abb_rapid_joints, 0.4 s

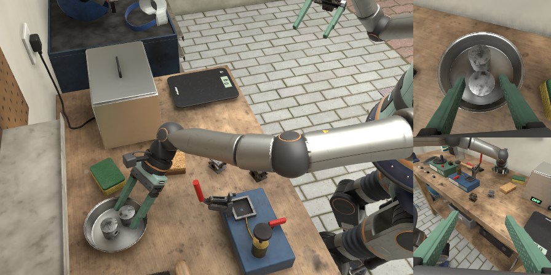R joints 44 34 -14 117 -80 87 -22, 400 -79 270, 8 89 -46, 99 -11 -4, 80. L joints 85 41 -108 45 -123 67 91, 604 563 39, 21 64 -74, 95 -32 -1, 58. Torso joints 372. Camera 196 892 830, 33 -60 -73, -87 -49 0
T_ROB_R: MoveAbsJ [44.2,34.3,-13.7,116.6,-80.0,86.7,-21.5], vmax, fine, tool0;
T_ROB_R: g_MoveTo 80.0;
T_ROB_L: MoveAbsJ [84.6,41.2,-107.6,45.5,-123.1,66.7,91.0], vmax, fine, tool0;
T_ROB_L: g_MoveTo 57.9;
Set_torso [372.0];

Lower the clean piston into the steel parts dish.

T_ROB_L: MoveAbsJ [91.5,45.2,-107.1,56.7,-124.0,75.2,92.4], vmax, fine, tool0;
